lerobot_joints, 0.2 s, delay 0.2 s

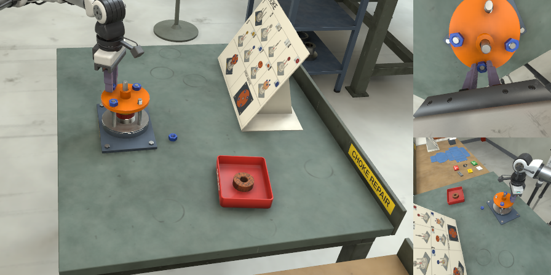R joints -48 89 81 120 86 98 146, 648 -85 124, 0 0 -100, -62 -78 0, 21. Torso joints 661. Base. Camera 323 -1219 896, 39 68 -62, 90 -43 10
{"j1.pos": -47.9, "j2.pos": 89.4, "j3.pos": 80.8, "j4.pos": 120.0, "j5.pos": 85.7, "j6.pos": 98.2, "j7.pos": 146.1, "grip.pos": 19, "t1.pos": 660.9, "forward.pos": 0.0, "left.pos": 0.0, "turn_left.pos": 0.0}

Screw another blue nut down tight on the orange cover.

{"j1.pos": -47.9, "j2.pos": 89.2, "j3.pos": 80.6, "j4.pos": 120.2, "j5.pos": 85.8, "j6.pos": 98.4, "j7.pos": 158.4, "grip.pos": 33, "t1.pos": 660.9, "forward.pos": 0.0, "left.pos": 0.0, "turn_left.pos": 0.0}
